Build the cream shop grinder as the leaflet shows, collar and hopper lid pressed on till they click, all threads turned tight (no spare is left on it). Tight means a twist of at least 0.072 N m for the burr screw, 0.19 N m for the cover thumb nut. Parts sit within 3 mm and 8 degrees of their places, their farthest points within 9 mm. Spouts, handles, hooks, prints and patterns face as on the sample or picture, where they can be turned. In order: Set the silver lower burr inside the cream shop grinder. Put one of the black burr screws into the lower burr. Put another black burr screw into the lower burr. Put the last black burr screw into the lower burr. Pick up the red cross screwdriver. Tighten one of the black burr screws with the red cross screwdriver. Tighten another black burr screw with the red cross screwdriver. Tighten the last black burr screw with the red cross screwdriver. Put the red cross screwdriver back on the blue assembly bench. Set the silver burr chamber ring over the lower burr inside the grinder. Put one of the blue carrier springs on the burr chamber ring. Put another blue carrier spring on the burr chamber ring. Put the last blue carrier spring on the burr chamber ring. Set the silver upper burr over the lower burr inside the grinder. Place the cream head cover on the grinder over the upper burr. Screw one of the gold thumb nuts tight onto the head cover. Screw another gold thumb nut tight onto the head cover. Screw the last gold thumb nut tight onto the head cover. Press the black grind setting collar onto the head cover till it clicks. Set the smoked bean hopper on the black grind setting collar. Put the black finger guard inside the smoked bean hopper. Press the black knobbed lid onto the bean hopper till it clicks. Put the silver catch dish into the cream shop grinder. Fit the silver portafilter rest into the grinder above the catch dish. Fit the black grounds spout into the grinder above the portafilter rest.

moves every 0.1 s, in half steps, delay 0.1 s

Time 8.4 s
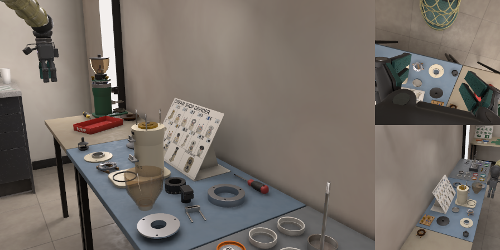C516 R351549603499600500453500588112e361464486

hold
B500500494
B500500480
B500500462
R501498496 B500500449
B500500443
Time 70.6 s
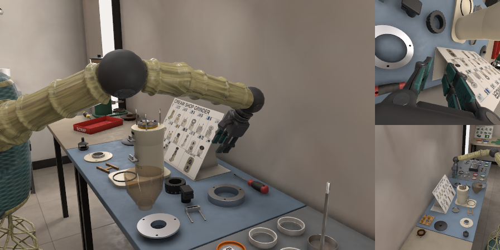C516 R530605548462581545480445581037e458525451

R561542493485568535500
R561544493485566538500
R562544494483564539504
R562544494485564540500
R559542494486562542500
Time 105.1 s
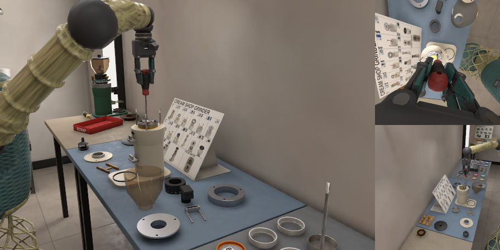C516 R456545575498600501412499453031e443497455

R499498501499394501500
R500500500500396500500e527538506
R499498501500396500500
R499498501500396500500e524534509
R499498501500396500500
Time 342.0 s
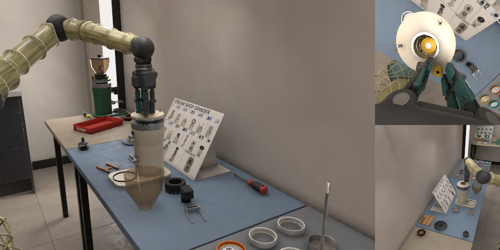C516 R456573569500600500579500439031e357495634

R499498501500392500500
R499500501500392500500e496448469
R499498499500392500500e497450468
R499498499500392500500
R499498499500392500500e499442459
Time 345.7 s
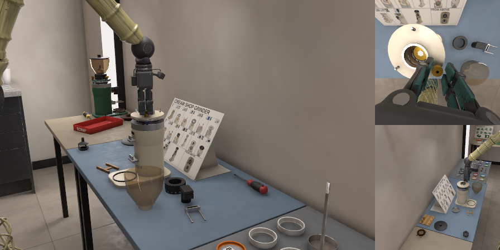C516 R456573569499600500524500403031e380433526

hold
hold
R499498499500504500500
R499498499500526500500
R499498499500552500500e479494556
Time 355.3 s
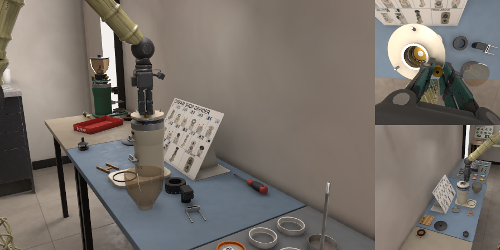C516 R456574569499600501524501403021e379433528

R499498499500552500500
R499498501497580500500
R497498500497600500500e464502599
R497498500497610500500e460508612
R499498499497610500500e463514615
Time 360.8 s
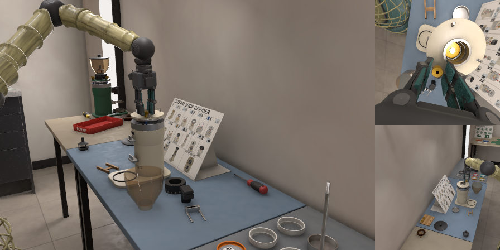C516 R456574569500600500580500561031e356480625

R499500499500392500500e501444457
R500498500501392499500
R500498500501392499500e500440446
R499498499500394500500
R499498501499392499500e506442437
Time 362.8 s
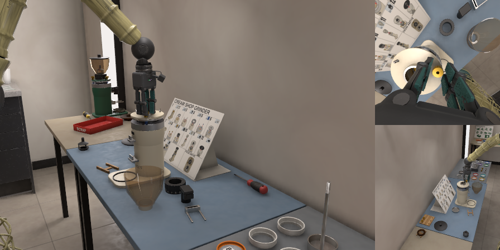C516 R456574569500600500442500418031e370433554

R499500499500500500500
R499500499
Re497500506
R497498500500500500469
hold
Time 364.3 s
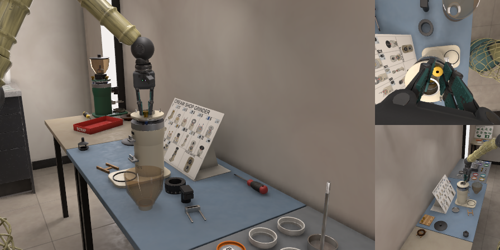C516 R456574569500600501400500497021e364439575

R497500500497614500500e478560607
R497500500499612501500e481564599
R497500500499612501500
R497500500497612500500e487570586
R497500500497612500500e490572583
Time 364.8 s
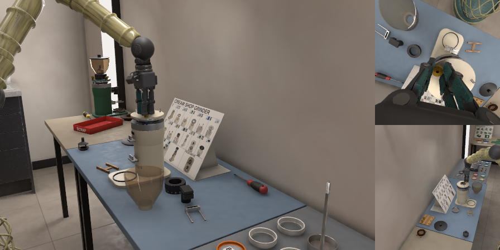C516 R456574569500600501442499581021e358454601

R496500502499612501500
R496500502499612501500e495568565
R496500502499610501500
R496500502499608501500e498566552
R496500502499606501500
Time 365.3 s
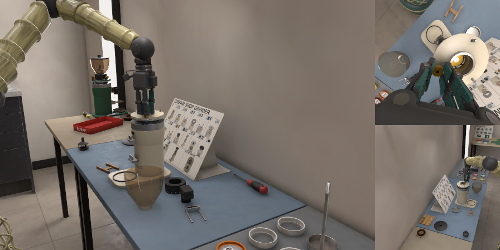C516 R456574569500600501544499590021e356472619

R496500502499608501500e499562543
R496500502499602501500
R497500503499592501500e503550530
R497500503499578501500
R497500503499568501500e501536520
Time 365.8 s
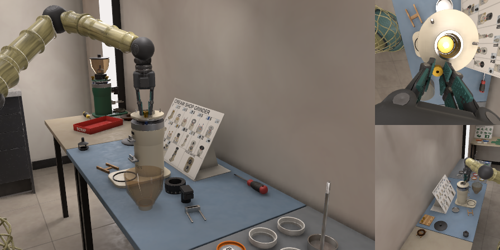C516 R456574569500600501600500507021e356487630

R497500503500566500500
R497500503500564500500e504534517
R497500503501564501500
R497500503500564500500
R497500503500556500500e502524510
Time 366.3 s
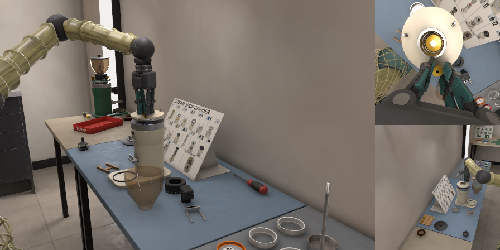C516 R456574569500600501585500448021e357496634

R497500503500544500500
R497500503501526501500
R497500503501510501500
hold
hold
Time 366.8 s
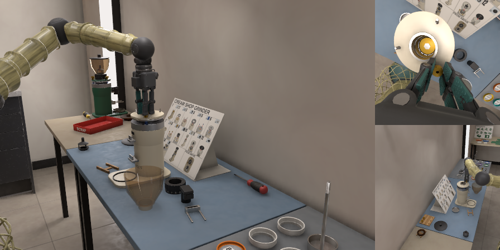C516 R456574569500600500569500427021e357500636

R497500503500510500500
R497500503500522500500e504516504
R499500501501538501500
R499500501501552501500
R499500501500562500500e505526510
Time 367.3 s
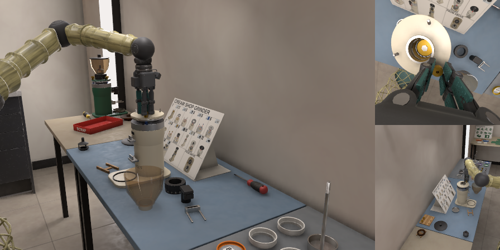C516 R456574569500600501552501414021e358502637

R497500503500564500500
R497500503500564500500e503528508
R499500501500562500500
R499500501500550500500
R499500501500534500500
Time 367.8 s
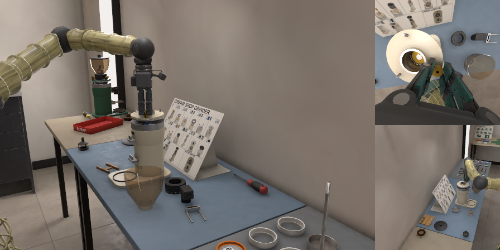C516 R456574569500600501501501400021e359508639

R496500502500520500500e502512504
hold
hold
hold
R499500501501502501510
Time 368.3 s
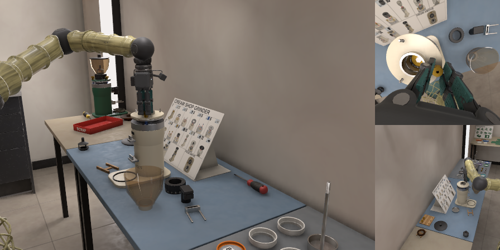C516 R456574569500600500489500401021e359510640

hold
hold
R499500499
hold
hold
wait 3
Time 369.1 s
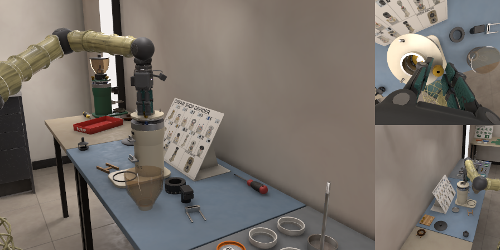C516 R456574569500600501489501401032e359510640

R499500499
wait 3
Re498488496
Re494460486
R500498500e492440479
Re492436476
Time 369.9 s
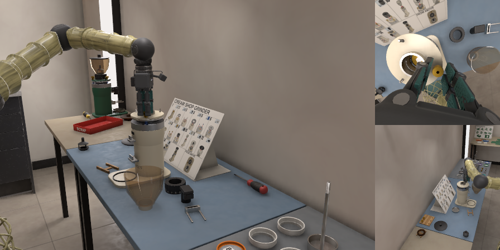C516 R456575569500600501489501401032e359506638

Re492436473
Re493440472
Re494440471
Re494440468
Re496442466
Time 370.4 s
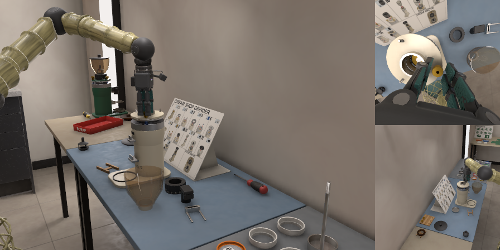C516 R456574569500600501489501401032e357489631

Re497444465
Re498444463
Re501446460
Re499448459
R500498500e501450457
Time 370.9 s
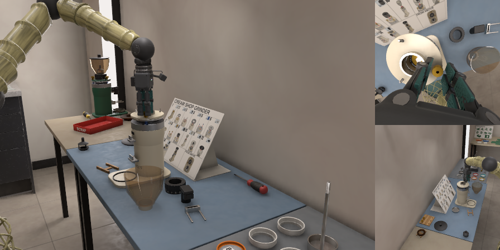C516 R456574569500600501488501401032e357473620

Re502450456
Re503452455
R500490500e497466468
R499480501500498500500e491484486
R499468516500486500500e483486492
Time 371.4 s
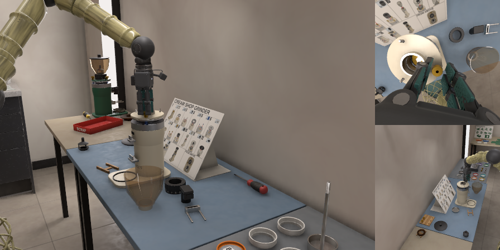C516 R456574569500600501489501401032e357461609

R501460531500470500500
R501464547500450500500
R500476565500432500500
R499486578500422500500
R500496581500420500500
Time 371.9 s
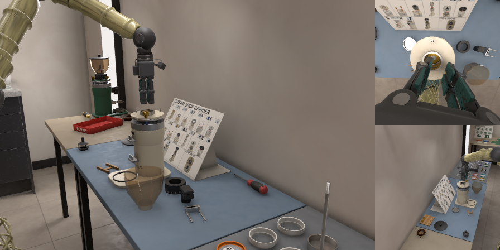C516 R456565581499600500533501406032e351456605

R497502578500420500500
R494506578501420499500
R494506578503420500500
R492508580501420501500
R492514580501420501500
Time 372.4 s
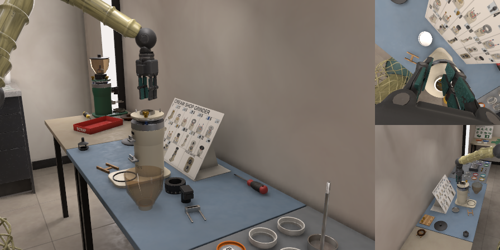C516 R455566604499600500590501456031e350450599

R492520580500420500500
R491524578501420499500
R491530578503420500500
R491532578501420501500
R492532580501420501500
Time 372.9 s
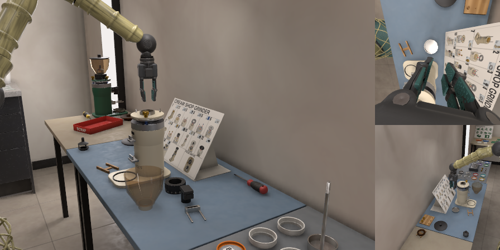C516 R453573626499600499595501532031e356449595

R492532580501420501500
R494532578501420499500
R494532578501420499500
R497530578501420501500
R499532578501420501500
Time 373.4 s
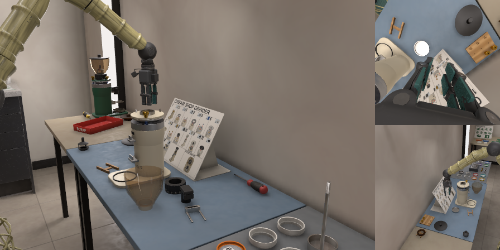C516 R451581646500600499551501586032e368453594

R501532576503422500500
R502532578501422499500
R504532579500420500500
R508540577501420501500
R511548577501418501500
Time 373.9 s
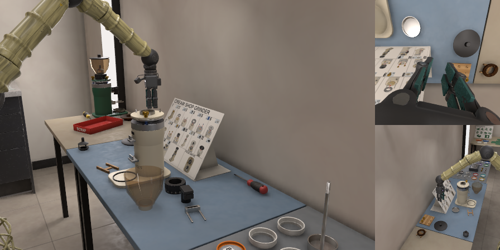C516 R452591670499600499469501595032e383463597

R516558574503420500500
R518564576503420500503
R521570575501420499500
R526572575501420499500
R531572576503420500500
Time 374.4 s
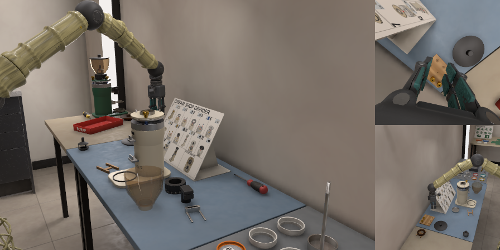C516 R457608691500600499411500545035e399484604

R533572573501422501500
R536572570501424499500
R539570568501428499500
R532554551501444499500
R521538533501462499500
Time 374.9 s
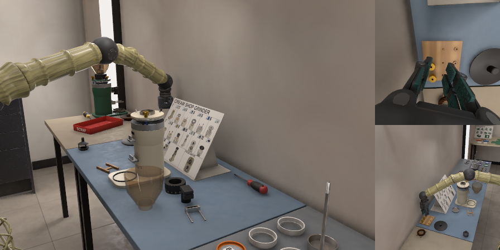C516 R467627711499600499403499475035e409520615

R509518517503480500500
R500506506
hold
hold
R499506499
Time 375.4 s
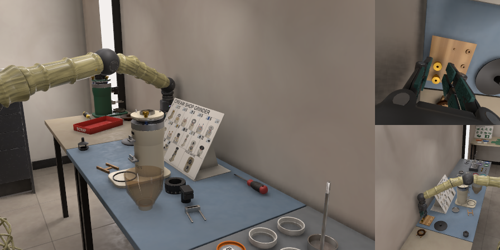C516 R469631714499600500407499463035e409532618

R497512500
R497520500
R499526501
R499526501
R499522501
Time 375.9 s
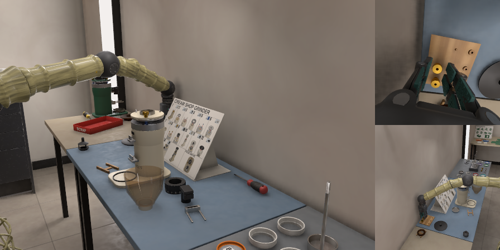C516 R469636714499600500407499463035e409535618

R499516501
R499510499
hold
hold
R499498501
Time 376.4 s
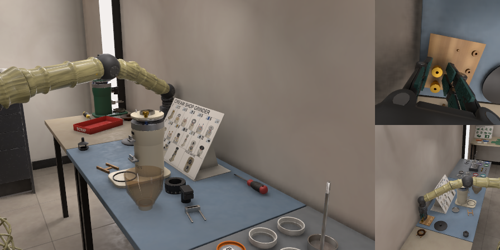C516 R469639714499600500407499463035e409537619

R499498501499500499465
hold
hold
hold
hold
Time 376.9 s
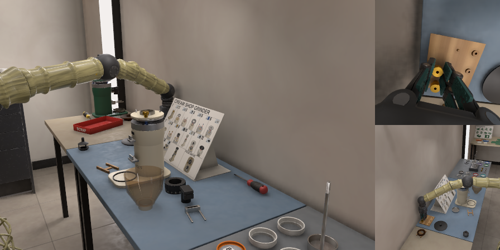C516 R469639714500600500407499463021e409538619

hold
R500494500
R500486500
R500472500
R499462499
R499462499
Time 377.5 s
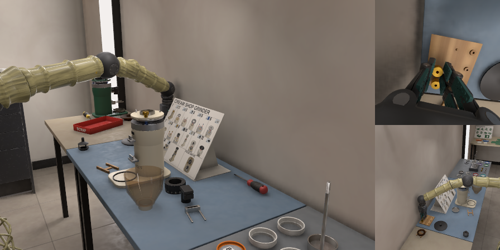C516 R469636714500600500407500463021e409536619

R500472500
R499486501
hold
hold
hold
R486490498500492500500
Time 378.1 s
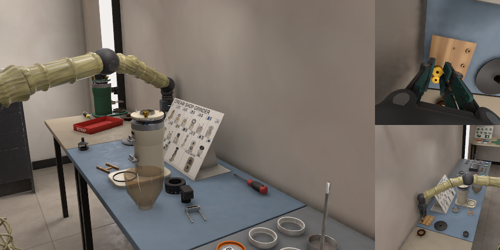C516 R469631714500600500407500463021e409531618

R469478493500482500500
R451460480500470500500
R439448463500458500500
R442442442501456501500
R452440424499456501500
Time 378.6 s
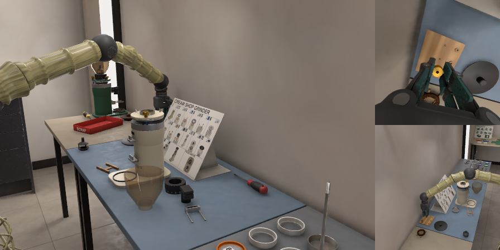C516 R461625711500600500415500447021e409514613

R466440415499460501500
R475442412499464501500
R481442407499468501500
R487440407499470501500
R488442406499472501500
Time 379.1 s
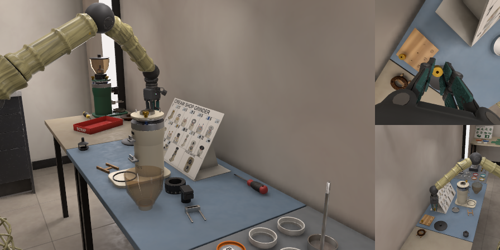C516 R450608687500600501443501418021e412485591

R491444406497474500500
R495446404497474500500
R497448402497474500500
R495448401499474501500
R497448402499474501500
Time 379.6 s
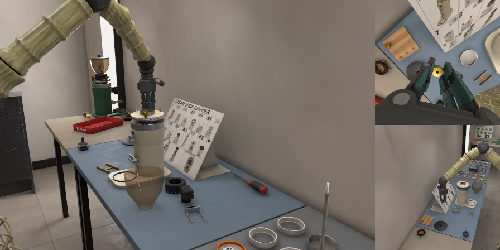C516 R448593660500600501466501406021e416468565

R498448404497476500500e510472390
R498448404497476500500
R498448401497474500500
R498446401497474500500
R495448404499476501500
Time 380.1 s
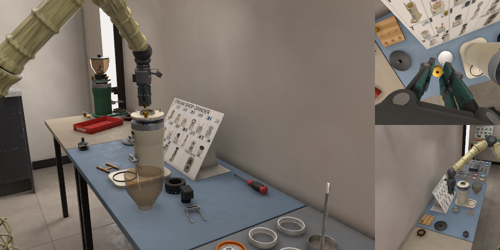C516 R447579633500600501491501400021e417460533

R496452410497478500500
R500468441497484500500
R500486476
R501498493497498500500
R501496493
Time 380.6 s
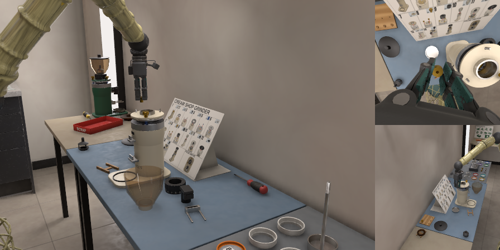C516 R446569615499600501508501400021e416458511

R498492490500498500500
R497494489500496500500
R500496492
R498496493500498500500
R498494493500498500500
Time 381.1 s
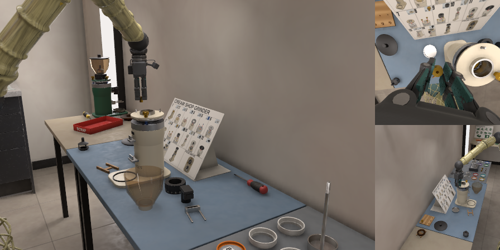C516 R446568612499600500510500400021e416458508

R498494490500498500500
R498494490500498500500
R500496492500498500500
R500496492500496500500
R498496490
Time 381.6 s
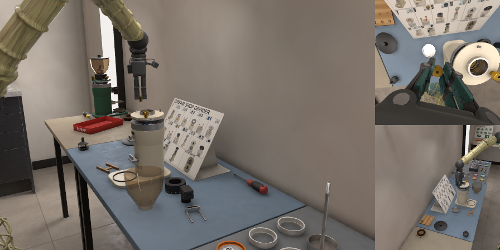C516 R446567610499600500512500401021e415458505

R497494492500498500500
R497494492500498500500
R490502491497494503500e471468523
R483508490495494506500e432428566
R485502492496496504500e405414589
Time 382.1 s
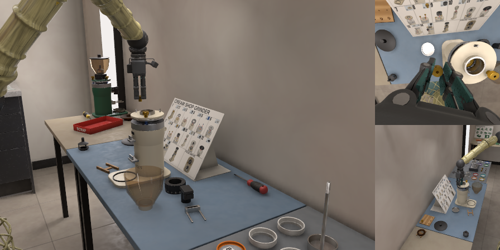C516 R445567607498600500516500401021e413456504

R493492493e394418596
R504482493503500494500e390428597
R512480478504496493500e407446561
R506486446503484497500e436466502
R495492425501478499500e435468497
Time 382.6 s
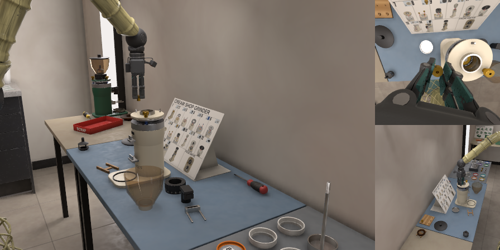C516 R444565605498600499518500402021e386436527

R490494434500482500500e430470520
R487494461499486499500e446478529
R492498485e473490521
hold
R503502497
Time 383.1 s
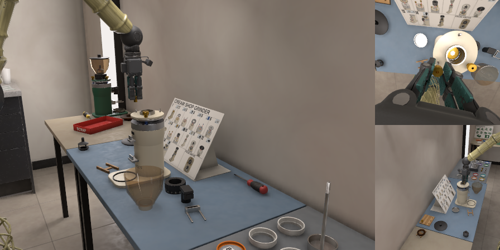C516 R443563590500600501533501406021e372429529

hold
hold
hold
R499498501
hold
